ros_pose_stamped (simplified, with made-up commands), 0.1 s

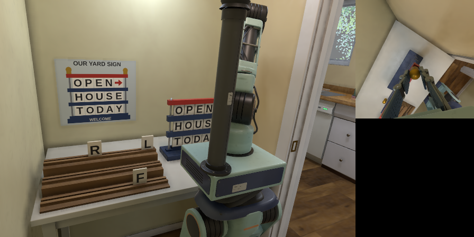R 488 -281 351, 0 0 -100, -67 -74 0, 30. Base. Camera -571 482 572, 87 -39 -30, -39 -92 6
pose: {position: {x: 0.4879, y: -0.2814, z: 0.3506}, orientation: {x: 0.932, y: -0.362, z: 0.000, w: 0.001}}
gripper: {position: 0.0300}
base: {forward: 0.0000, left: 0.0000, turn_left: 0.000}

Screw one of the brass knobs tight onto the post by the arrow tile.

pose: {position: {x: 0.4878, y: -0.2814, z: 0.3506}, orientation: {x: 0.893, y: -0.450, z: 0.000, w: 0.001}}
gripper: {position: 0.0001}
base: {forward: -0.0001, left: 0.0002, turn_left: 0.000}
